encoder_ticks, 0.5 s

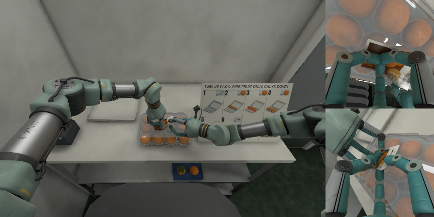R joints 81 41 -126 108 -54 -29 -55, 530 -49 98, 52 79 -33, 12 -45 -89, 20, tips 0 -18 147, 15 9 147, -16 9 147. L joints 85 14 -105 77 -110 78 12, 548 16 57, 0 -14 -99, 87 -48 7, 0, tips 0 7 132, 5 -4 132, -7 -3 132. Torso joints 438. Base. Head 0 45. Camera 107 -1 626, 70 0 -71, 0 -100 0
2971,2517,619,3277,1433,1723,1418,20,0,-18,147,15,9,147,-16,9,147,3014,2206,857,2926,798,2937,2179,0,0,7,132,5,-4,132,-7,-3,132,438,0,0,2048,2048,2561

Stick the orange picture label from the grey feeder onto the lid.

2970,2520,617,3284,1438,1718,1412,21,0,-17,147,15,9,147,-16,9,147,3010,2205,856,2922,798,2934,2177,0,0,6,132,4,-2,131,-4,-2,131,438,0,0,2048,2048,2561
